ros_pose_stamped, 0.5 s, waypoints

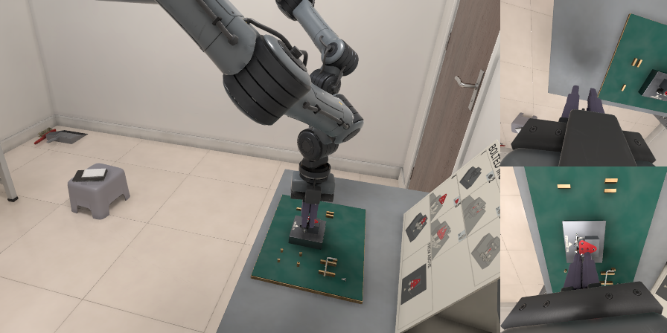R 370 -50 71, 0 -1 -100, 99 12 0, 6. L 362 202 122, 0 0 -100, 0 -100 0, 20. Base. Camera 380 -804 629, -18 85 -49, 97 22 3
right_pose: {position: {x: 0.3697, y: -0.0497, z: 0.0708}, orientation: {x: 0.663, y: 0.749, z: -0.001, w: 0.003}}
right_gripper: {position: 0.0062}
left_pose: {position: {x: 0.3616, y: 0.2018, z: 0.1221}, orientation: {x: 1.000, y: 0.000, z: 0.001, w: 0.000}}
left_gripper: {position: 0.0197}
base: {forward: 0.0000, left: 0.0000, turn_left: 0.000}

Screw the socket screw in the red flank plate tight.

right_pose: {position: {x: 0.3588, y: -0.0447, z: 0.0711}, orientation: {x: 0.966, y: 0.260, z: 0.002, w: -0.001}}
right_gripper: {position: 0.0002}
left_pose: {position: {x: 0.3616, y: 0.2017, z: 0.1223}, orientation: {x: 1.000, y: 0.000, z: 0.001, w: 0.000}}
